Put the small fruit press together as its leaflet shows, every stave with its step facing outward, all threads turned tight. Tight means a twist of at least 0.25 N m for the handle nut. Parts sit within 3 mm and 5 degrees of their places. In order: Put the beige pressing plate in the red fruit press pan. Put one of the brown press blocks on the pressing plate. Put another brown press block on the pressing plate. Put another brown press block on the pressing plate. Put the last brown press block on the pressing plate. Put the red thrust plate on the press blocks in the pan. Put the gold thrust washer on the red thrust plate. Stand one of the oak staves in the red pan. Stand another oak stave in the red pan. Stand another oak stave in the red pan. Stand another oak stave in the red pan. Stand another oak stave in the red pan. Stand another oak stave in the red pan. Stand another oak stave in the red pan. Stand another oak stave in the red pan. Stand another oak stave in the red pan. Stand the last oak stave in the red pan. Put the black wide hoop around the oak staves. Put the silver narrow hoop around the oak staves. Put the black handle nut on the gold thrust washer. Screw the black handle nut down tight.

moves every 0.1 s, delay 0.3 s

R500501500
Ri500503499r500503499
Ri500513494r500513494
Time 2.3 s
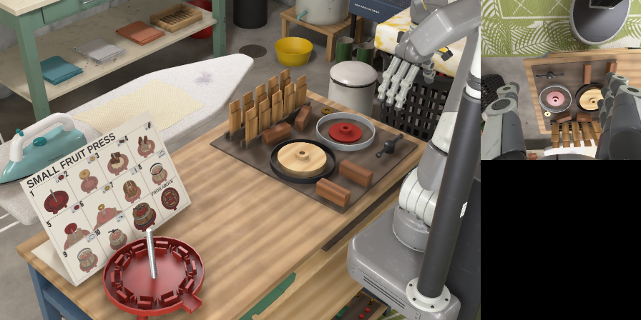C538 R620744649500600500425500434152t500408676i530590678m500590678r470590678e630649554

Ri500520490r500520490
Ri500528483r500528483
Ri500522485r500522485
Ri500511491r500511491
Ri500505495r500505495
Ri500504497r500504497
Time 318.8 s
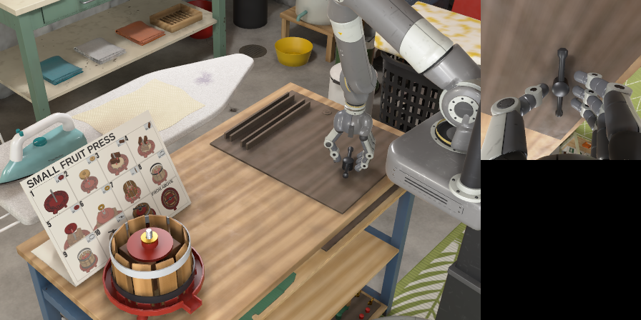C538 R583807649500600500597500476043t500466676i530531678m500532678r470531678e563649612

Rt500505500i500494500m500495500r500494500
Rt500499500i500494500m500499500r500494500
Rt500499500i500494500r500494500
Ri500494500r500494500
Ri500494500r500494500
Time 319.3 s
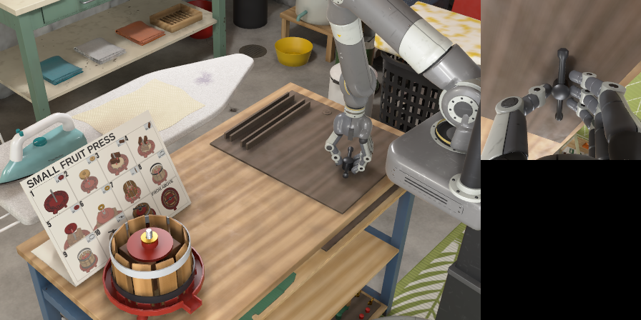C538 R583808649500600500597500476031t500471676i530522678m500526678r470523678e563650613

Ri500494500r500494500
Ri500494500r500494500
Rt500502499i500498499m500499499r500499499
R500501500t500511496i500495497m500494498r500496497
Rt500521493i500491495m500490497r500491496
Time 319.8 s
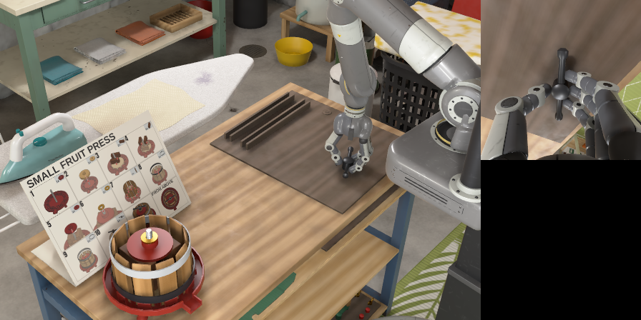C538 R583808649500600500597500476032t500470676i530514679m500526678r470514679e563650613

Rt500526490i500487494m500487496r500487495
hold
Rm500487496
hold
Rt500521492i500488495m500488497r500489495
Rt500516495i500491497m500491498r500492497
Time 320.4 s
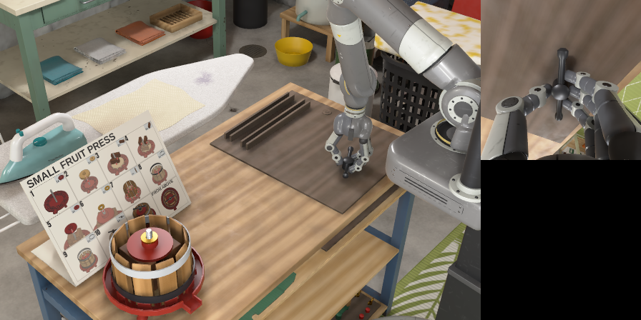C538 R583809649500600500597500476028t500473675i530513678m500524678r470513678e563650613

hold
R500500500i500491496
R500498500t500517494
R500495500
R500491499
R498488498500499500500
R494488495500497500500t500519493i500489496m500489497r500490496
R489491490500494500500t500522492i500488495m500488496r500489495
R484493486500491500500t500524491i500487495m500487496r500487495
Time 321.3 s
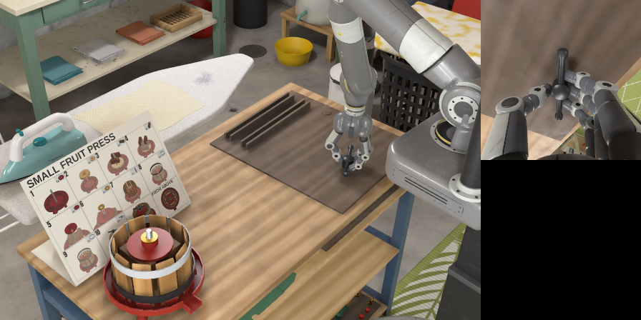C538 R583806649500600500597500476028t500472675i530513678m500524678r470513678e563648612

R480493482500489500500
R476491478500486500500
R472490474500484500500
R467488471500482500500
R465488469500481500500
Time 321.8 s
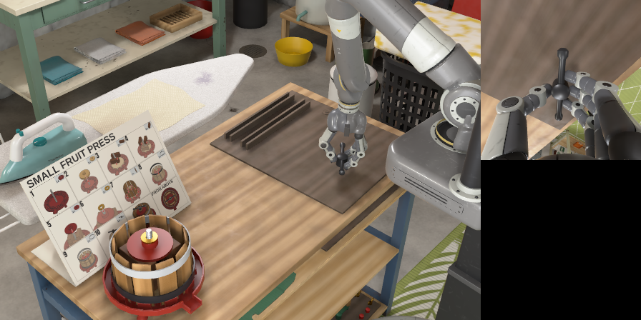C538 R577801644500600500599500487028t500473675i530513678m500524678r470513678e562642604

R464487467500480500500
R465487467500480500500
R464487468499480500500
R464488468499480500500
R463488468500480500500
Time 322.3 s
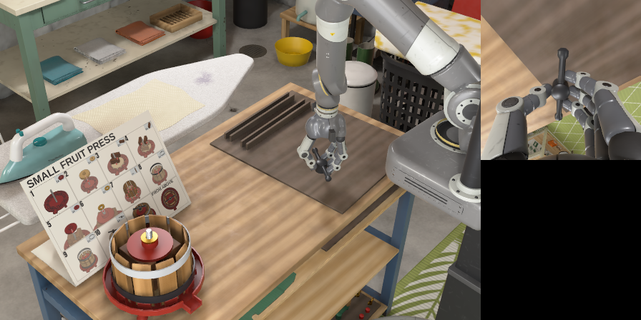C538 R557794627500600500597500524028t500473675i530513678m500524678r470513678e559636585

R464487468500480500500
R465487468500480500500
R464487469500480500500
R464487468499480500500
R464487468499480500500
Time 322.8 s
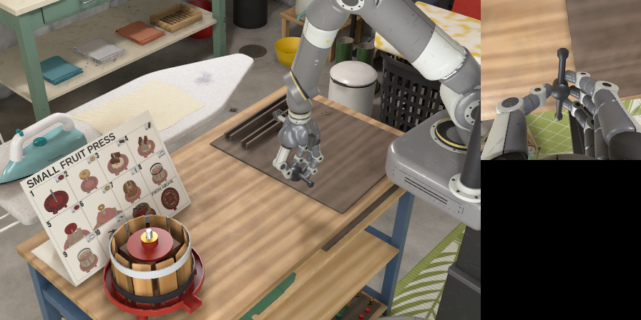C538 R537787609500600500581500559028t500473675i530513678m500524678r470513678e559632565

R464487468500480501500
R464487468500480501500
R464487468500480500500
R464488468500480500500
R463487468499480500500
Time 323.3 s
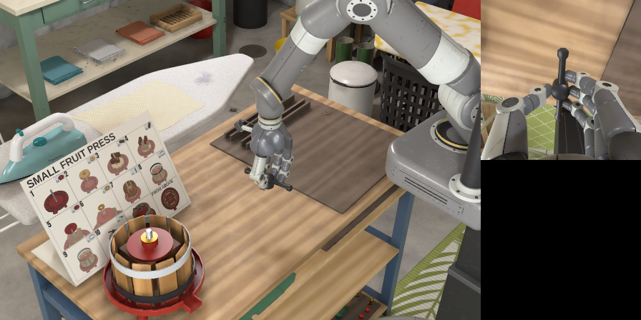C538 R519780593501600500555499583028t500473675i530513678m500524678r470513678e561631552

R464487468499480500500e497506488
R464487468500480501500
R464487468500479501500
R464487468500479500500
R464487468499480500500
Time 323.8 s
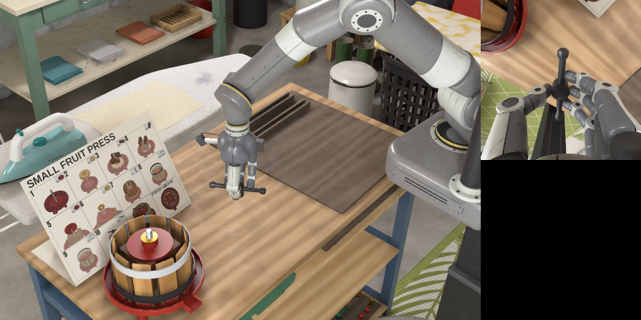C538 R498772576501600500519500598028t500473675i530513678m500524678r470513678e560634544

R464487468499481501500
R464487468500480501500
R465487468500480500500
R465487468499480500500t500523491m500486495
R466488471499481501500
